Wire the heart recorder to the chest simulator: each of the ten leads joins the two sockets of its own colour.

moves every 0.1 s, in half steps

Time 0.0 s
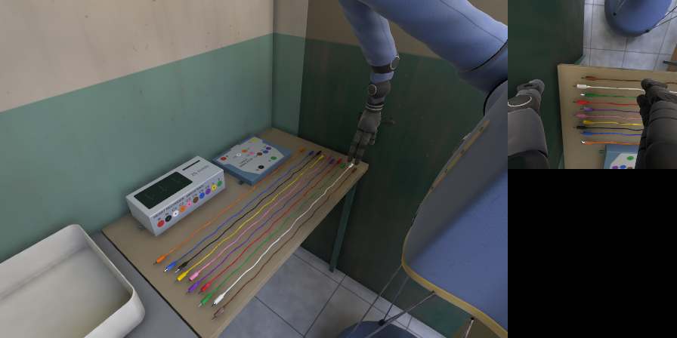C537 R611663497500600500434500425152t500408677i515590678m485590678e549499451

R501498498
hold
hold
R500496496
hold
hold
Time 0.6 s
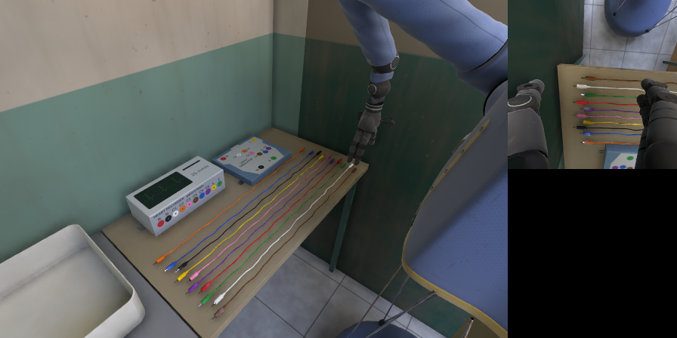C537 R610663497500600500434500425152t500408677i515590678m485590678e549499451

hold
R501498498
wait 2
R502494496
R500484496e499490502
R499472497e498478504
R501462498e498468506
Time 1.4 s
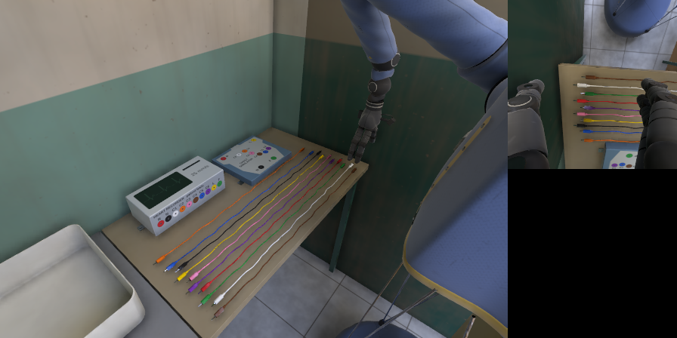C537 R610660497500600500434500424152t500408677i515590678m485590678e549496450

R502454496e499460502
R502444496e502452496
R502448496e501456498
R499454497e501460503
R499460497e500464506
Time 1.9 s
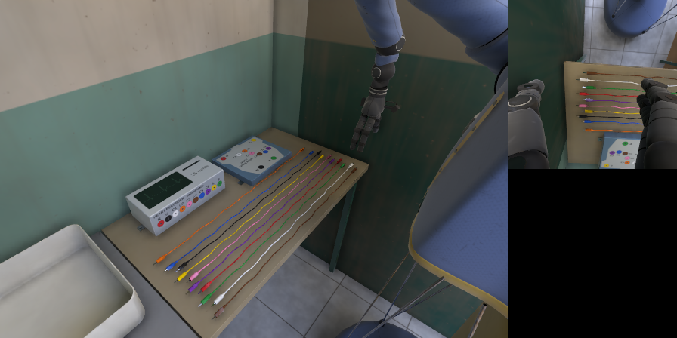C537 R611647497500600500434500424152t500408677i515590678m485590678e550483449

R501460498e498464506
R502458496e498464504
R502456496e499462502
R500460496e498466504
R499460497e498464504
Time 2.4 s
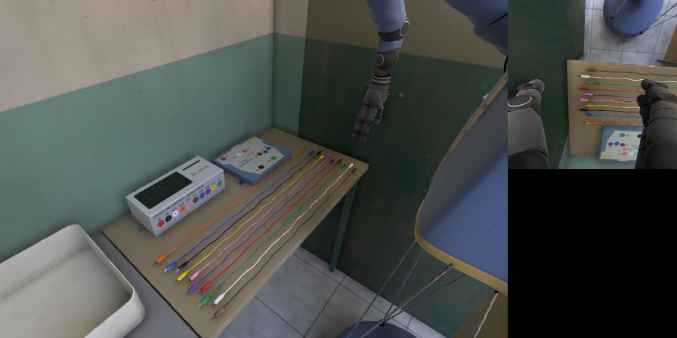C537 R611636497500600500434500425152t500408677i515590678m485590678e550473449

R501460498e498464504
R502458496e500464504
R502458496e498464504
R499458497e498464504
R500460496e498466506
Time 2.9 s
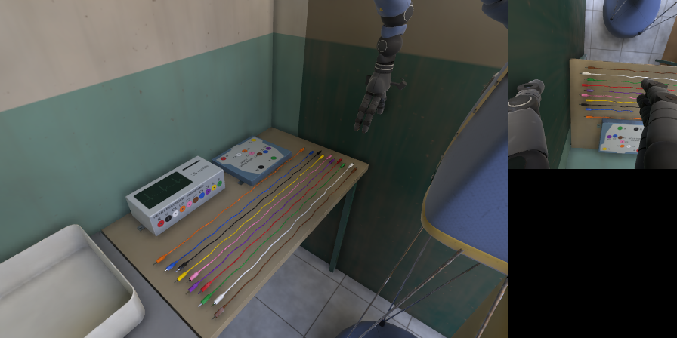C537 R610625497500600500434500425152t500408677i515590678m485590678e550462449

R502468496e495470511
R502480496e497482512
Re497496507
hold
R499494497
